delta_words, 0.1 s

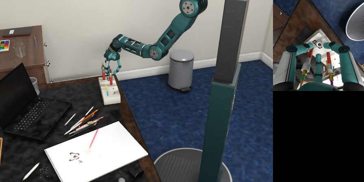R -175 1047 1791, -13 99 -8, 53 0 -85, 35, tips 0 -26 152, 22 13 152, -22 13 152. Base. Camera 1145, -1 56 83, 100 1 0

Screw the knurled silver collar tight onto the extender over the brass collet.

R down 19 tipaway 0 open 1t500500500i500500500m500500500 B500500500
